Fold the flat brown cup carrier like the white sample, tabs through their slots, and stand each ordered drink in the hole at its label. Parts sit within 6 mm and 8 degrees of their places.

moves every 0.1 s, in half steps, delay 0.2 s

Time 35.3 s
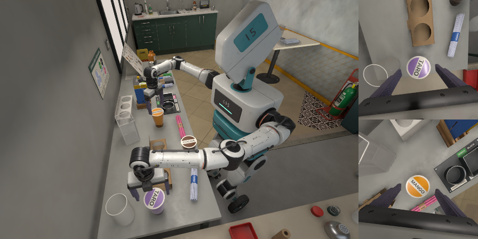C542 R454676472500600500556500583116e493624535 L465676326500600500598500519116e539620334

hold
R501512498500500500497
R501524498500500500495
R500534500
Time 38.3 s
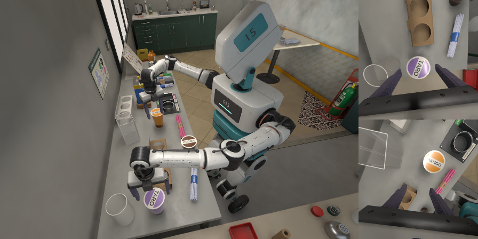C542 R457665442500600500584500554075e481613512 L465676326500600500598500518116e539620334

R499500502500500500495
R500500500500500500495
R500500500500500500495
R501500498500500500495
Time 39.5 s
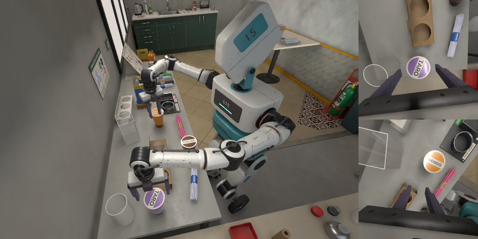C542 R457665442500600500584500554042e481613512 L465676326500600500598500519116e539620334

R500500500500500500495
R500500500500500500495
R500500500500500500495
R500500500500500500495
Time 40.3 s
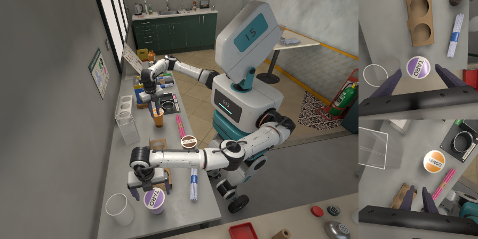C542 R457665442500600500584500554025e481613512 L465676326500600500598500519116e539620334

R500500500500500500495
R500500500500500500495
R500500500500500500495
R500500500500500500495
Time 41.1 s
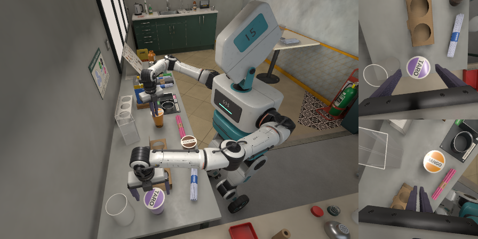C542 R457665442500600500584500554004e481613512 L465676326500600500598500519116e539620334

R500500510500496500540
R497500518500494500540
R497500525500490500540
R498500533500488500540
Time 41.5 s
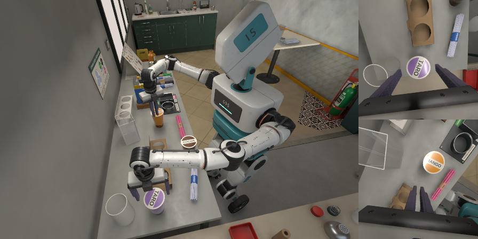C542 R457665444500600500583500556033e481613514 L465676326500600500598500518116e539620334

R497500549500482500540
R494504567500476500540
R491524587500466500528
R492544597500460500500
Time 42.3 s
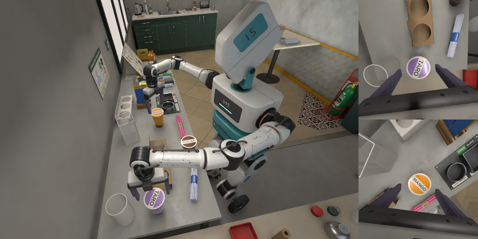C542 R455675472500600500557500582115e493623535 L465676326500600500598500518116e539620334

R500500500
hold
hold
R500500500
R500506500500500500497
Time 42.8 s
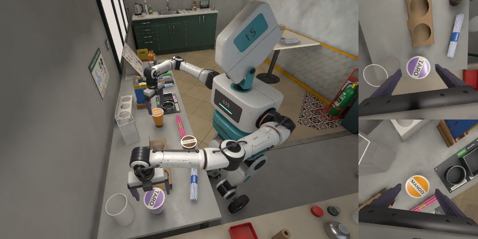C542 R454676472500600500556500583115e493624535 L465676326500600500598500519116e539620334

R500516497
R501528496
R501536496500500500494
R500536500
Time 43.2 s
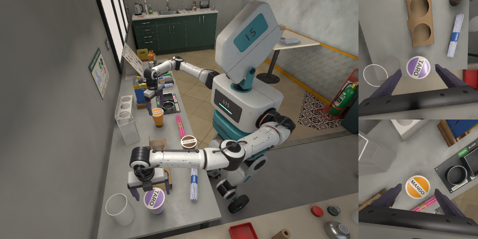C542 R455680471500600500556500583112e493625535 L465676326500600500598500519116e539620334

R500530500500500500494
R500520500
R500508500499500502494
hold
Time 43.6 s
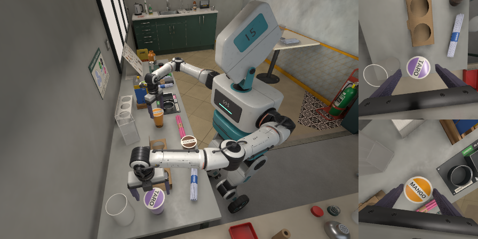C542 R455686471500600500556499583100e493626535 L465676326500600500598500518116e539620334

R500498500500500500494
hold
hold
R501468488500506500500e494480491
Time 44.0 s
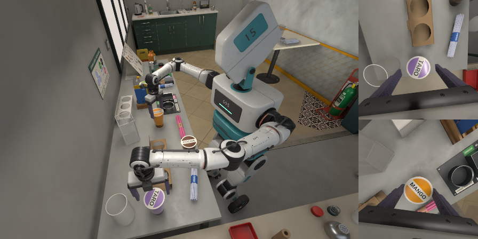C542 R455687471500600500556500583092e493626535 L465676326500600500598500519116e539620334

R503436472500512500494e485470480
R504420436500524500500
R509424405500538500500
R509432388499544502500
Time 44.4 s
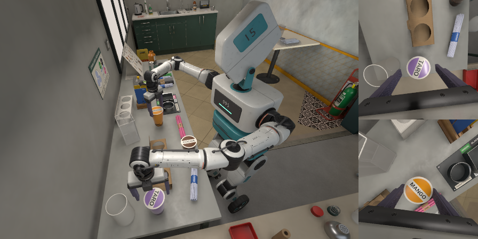C542 R455676464501600500564499577092e489621530 L465676326500600500598500519116e539620334

R510444384499546502500
R510466379499546502500
R511484375499544502500e471466396
R510494372499544502500e479470392
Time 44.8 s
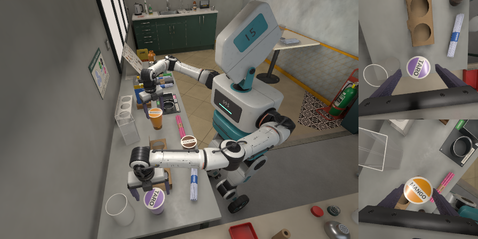C542 R457665439500600501586499550092e479613509 L465676326500600500598500519116e539620334

R511498378499542502500e487480392
R508508410499532502500e494492419
R504514446499520502500e498500454
R501510478e498502482
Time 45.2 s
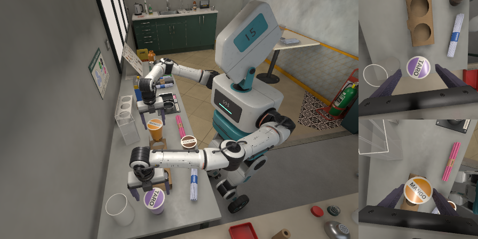C542 R460665414500600501597500523092e476608486 L465677326500600500598500519116e539620334

R500502497498502499500e500500497
hold
hold
R500510497500502500500
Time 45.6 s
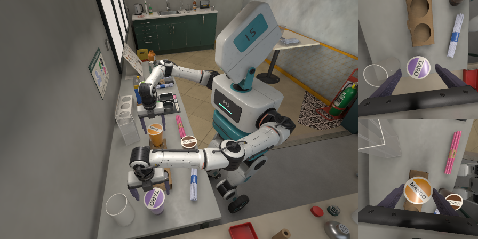C542 R460667411500600500598500519092e476609484 L465676326500600500598500518116e539620334

R501526496
R501544496502502501500
R501556498
R503560500
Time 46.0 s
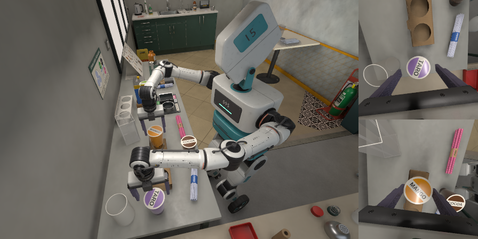C542 R460673410500600500598500517092e475611484 L465676326500600500598500519116e539620334

R502554501
R500536500
R500520500
R500506500
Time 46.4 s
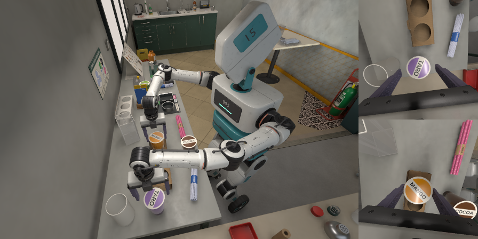C542 R460686410500600500599500517092e474617484 L465676326500600500598500518116e539620334

hold
hold
R502504501500500500522 L500512500500502500497
L501524498500504500494
L501534498
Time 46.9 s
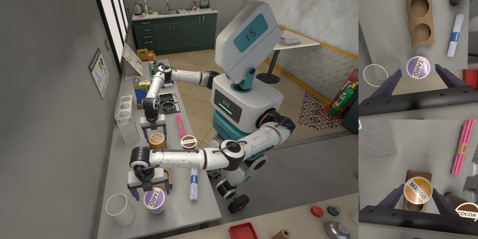C542 R460686410500600500598500517092e474617484 L465677326500600500598500518116e539621334

L498536499
R499502502 L500532500500500500494
R499494502 L500524500
R499466504500502500500 L500514500500500500494
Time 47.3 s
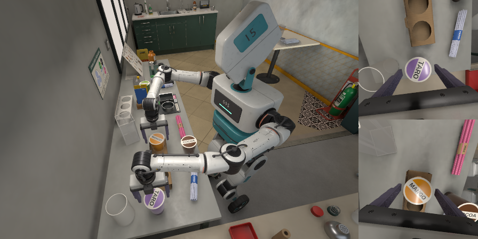C542 R460687410500600500598500517114e474617484 L465684326500600500599500517104e540624332

R495436514499506502500 L500504500
R486426544497520505500 L500498500500500500494
R478430578495536507500
R471438599494544508500e523474598 L500498500500500500494
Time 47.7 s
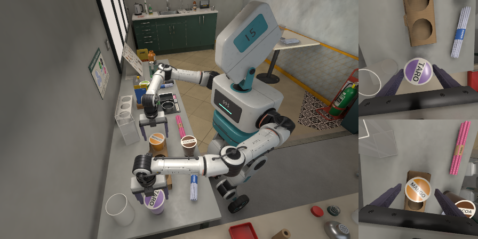C542 R459677413499600499599502513114e475613489 L465687325500600500599500517092e540625332

R472448598494542508500
R484472560498526506500
R494492518
hold
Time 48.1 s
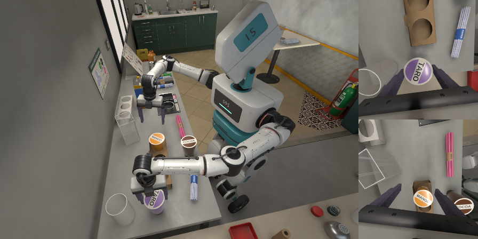C542 R453665433492600496598507483114e480609507 L465687325500600500599500517092e540625332

R500500500
hold
hold
hold
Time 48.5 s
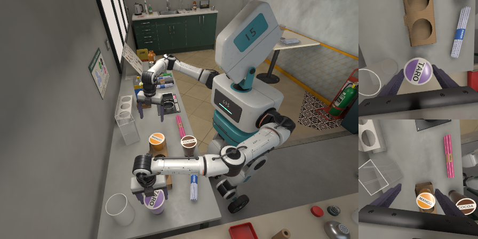C542 R453664433491600497598508482114e480609507 L465687325500600500599500517092e540625332

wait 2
R485490548497520505500 L500462500
R472482598494538508500 L500424503
R467484622493544510500 L502392514
R468494620493544510500 L506386529
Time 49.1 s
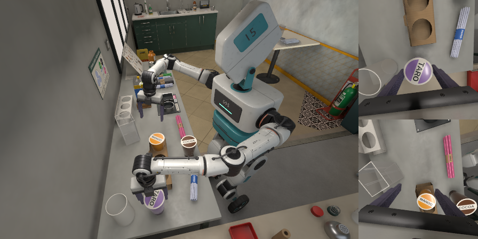C542 R451663440488599497595510472114e483611516 L465682325500600500599500517092e540622333

R468498613493544510500 L515418558e514456498
R468500610496542509500 L525456589e525476476
R468500613496540509500 L527482610e513488485
R468500617496542509500 L517490620e500490507
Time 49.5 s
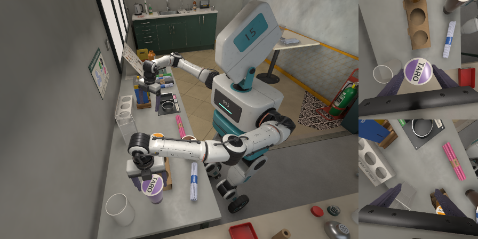C542 R443662466480598496580514441114e493618534 L468663335499600499599501517092e542613333

R468500620495544511500 L501496626
R467498619495544511500 L483498626
R465498620495544511500 L471502622
R465500620496544509500 L466506616
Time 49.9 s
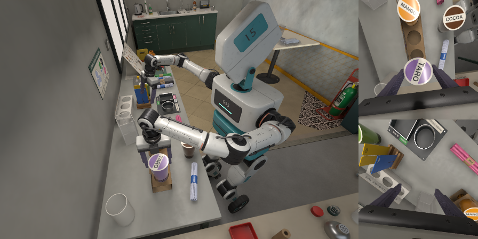C542 R436662492472596499555516418114e504625545 L470661361500600500599500517092e538612340

R468500620496544509500 L476518589
R468498620495544511500 L489528556
R469496618495544511500 L498522523e497506508
R468498617495544511500 L501508506e501498498
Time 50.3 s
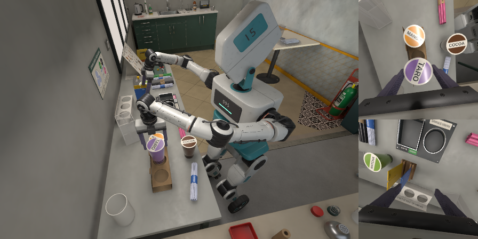C542 R429662519466594505524514404114e512630550 L464664383500600500599500517092e531614355

R468498620495544511500
R467498622496544512500
R467502622496546512500
R469504618495546511500
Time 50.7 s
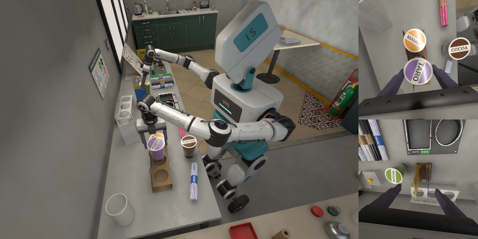C542 R422661545462592513490510401114e514632552 L464667385500600500599500517092e532614355

R474524602495548511500
R477550580496548512500
R486560547497536510500
R494558515498520506500
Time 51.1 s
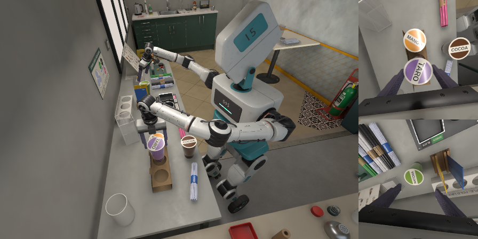C542 R416665569462590523455503411114e513631551 L464667385500600500599500517092e532614355

R500538500500510503500
hold
hold
hold
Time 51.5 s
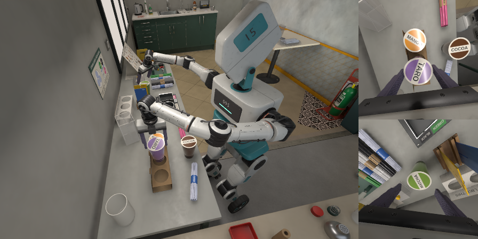C542 R415676574462588528442500419114e514632552 L464667385500600500599500517092e532614355

hold
hold
R498498499
hold
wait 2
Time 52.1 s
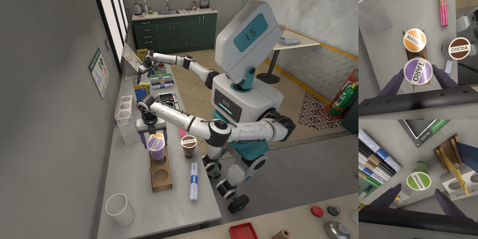C542 R415675573462588527442500419114e514632552 L464667385500600500599500517092e531614355

L503512500
L503528500
L501544498500502500500
L501556498
L501560498
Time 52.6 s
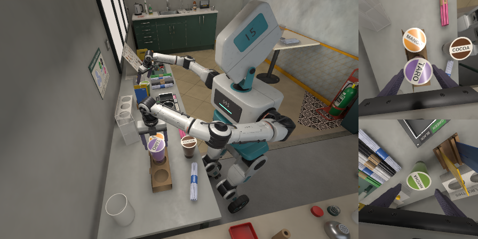C542 R415675573462588527442500419114e514632552 L464673385499600500599501516092e531617353

L500552500
L502536501
L502520501
L500508500
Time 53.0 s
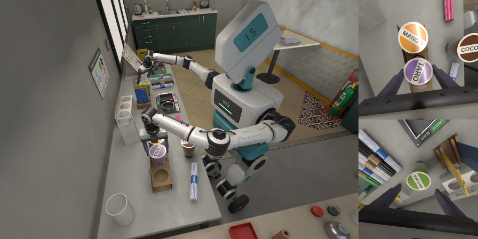C542 R415675573462588527442500419114e514632552 L464684385500600500599500516092e531624350

L500500500
hold
hold
hold
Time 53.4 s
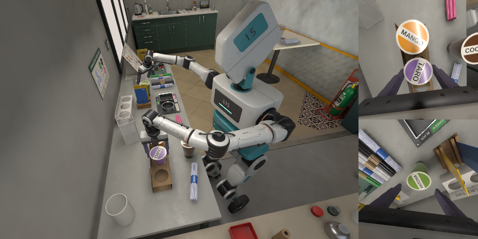C542 R415675573462588527442500419114e514632552 L464686385499600500599501516092e531625350

R500510500500500500497 L501502498500500500522
R500524500500500500494
R500534500
R500538500
R498532499500500500494
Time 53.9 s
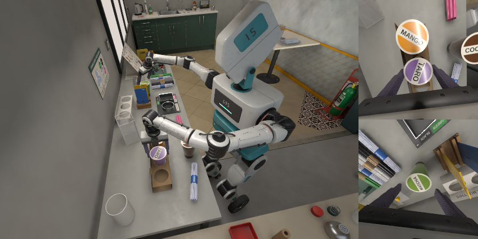C542 R415680573462588528442500419108e515632552 L464686385499600500599501516095e531625350

R500524500 L500494500
R500512500499500502494 L501468498e504474501
L504438488e507460497
R500500500500500500494 L514428456
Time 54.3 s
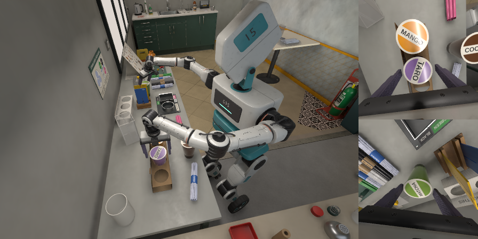C542 R415685573462588527442500419096e515633552 L464684384499600500599501516114e531622350

L526436423
R501500498500500500494 L532456400
L534472401
L522488439
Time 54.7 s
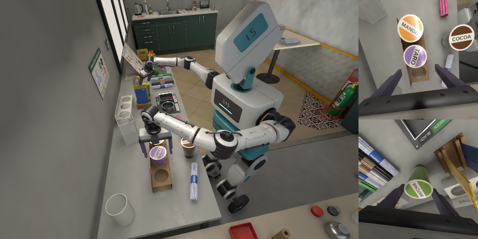C542 R415685573461588527442500419092e516633552 L470669367499600500599501516114e537616339

L507498480
L500502500
hold
hold
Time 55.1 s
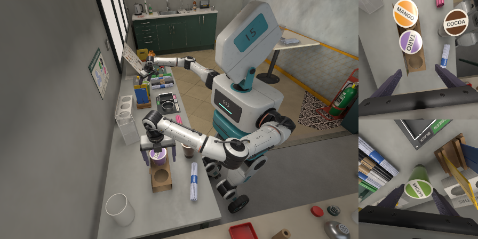C542 R415685573461588527442500419092e516633552 L472668362499600500599501516114e541616334

L500500500
R498482499 L509500474
R498448499500498500500 L524498429e533496454
R498408496500490500500 L536498395e546496439
R499378494502478501500 L540498386e550502440
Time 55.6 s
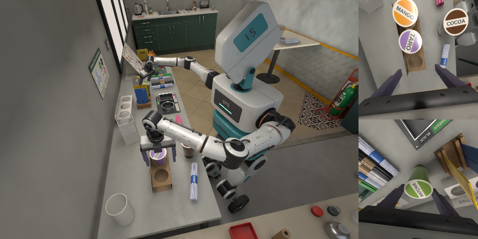C542 R415683574462588527442500419092e515633552 L473669358500600500599500516114e544616329

R498370496502472501500 L539500388e551508446
R498372496499472502500 L538500389e548504453
R499374487499470502500 L537500386e545502461
R504376474502468501500 L537500386e543504467
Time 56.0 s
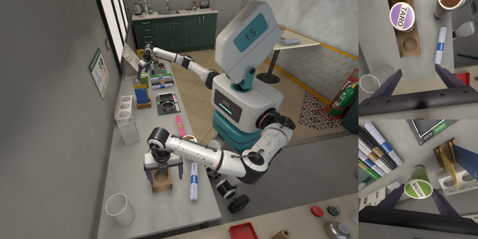C542 R414658573459589520456500410092e509628549 L481668333499600500599501516114e555617317

R510394445502466501500 L533506406e533506474
R516422413500464503500 L522514439
R522454390500466503500 L511516468
R527480379502468501500
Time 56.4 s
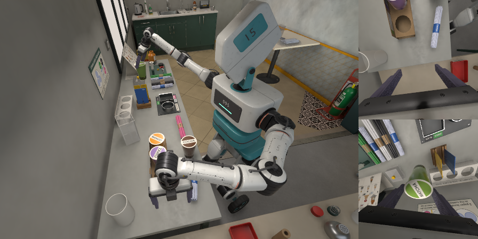C542 R416634564454589509480500402092e504622544 L489669311499600501599501516114e563618311

R531496375500470500500
R530500372498472499500
R530500372498472499500
R530498372500470500500
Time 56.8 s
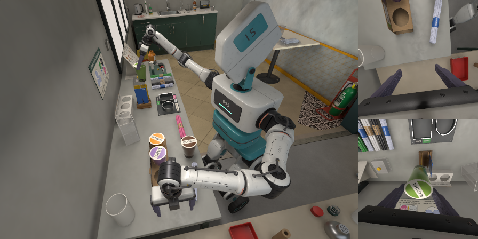C542 R422631538453588499504500400092e506625547 L489671308499600500599500516114e563619310

R530498372500470500500
R530498372498470499500e490486490
R530498372498470499500
R533496371498472499500
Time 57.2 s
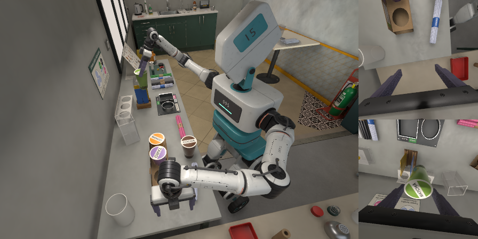C542 R428631510454588489526501403092e505623545 L489671309499600500599501516114e563619310

R533498371500472500500
R530498372499470502500
R532498373497470500500
R533498376498472499500e468474462
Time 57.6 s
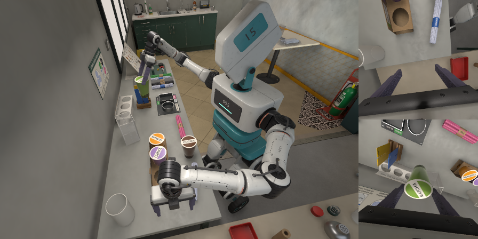C542 R435631482458588479546501411092e499620540 L489671309500600500599500516114e563619310

R531496375500472500500e465466453
R531496375500472500500
R534498374498472499500
R533498376497472500500
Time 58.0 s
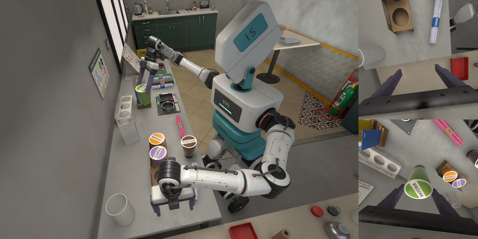C542 R443631451465589470566500425092e490613529 L489671309499600500599501516114e563619310

R531496377499470502500
R533496378499470502500e469474423
R534496377499472502500e474474420
R533496378500472500500e476480414
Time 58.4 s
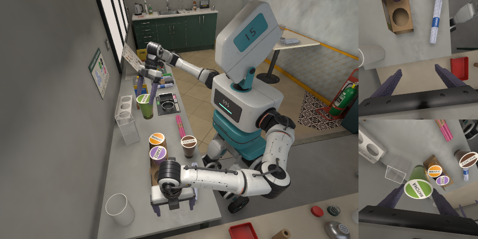C542 R449631427472589463580500440092e482608513 L489671309499600500599501516114e563619310

R533496378498472499500e479484409
R533496378497472500500e486486406
R533494378499472502500e493484399
R533494378499472502500
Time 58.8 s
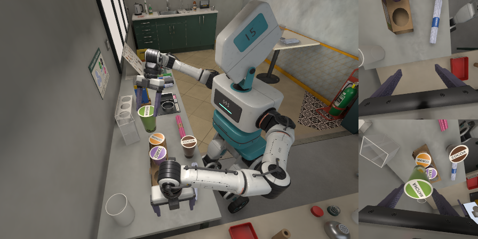C542 R456631400481589458591499458092e478604493 L489671308499600500599501516114e563619310

R532502380499470502500
R532514383497468500500
R528538399497468500500
R521574426499466502500
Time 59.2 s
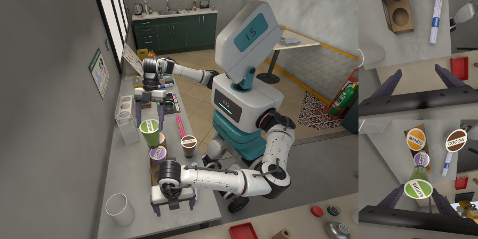C542 R464632373491589455598500480092e479603469 L489671308499600500599501516114e563619310

R513602458499466502500
R506616485498468499500
R502606501498476499500
R501580506500484500500
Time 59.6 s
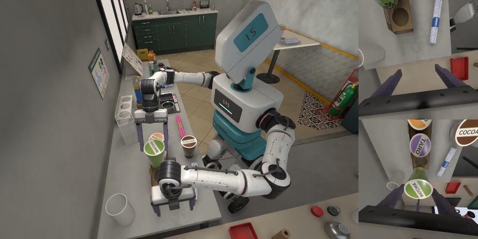C542 R468650358503588454600500506092e477615461 L489671308499600500599501516114e563619310

R502546504
R499516502500498500500
R499500502
hold
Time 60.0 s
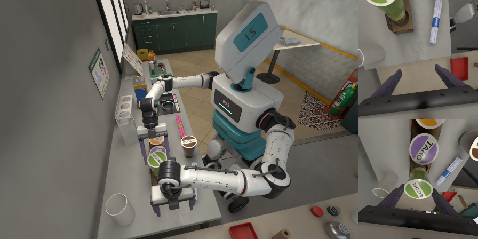C542 R468666359508588454599500516092e475623463 L489671308499600500599501516114e563619310

hold
hold
R500510503
R500526503
R502546504
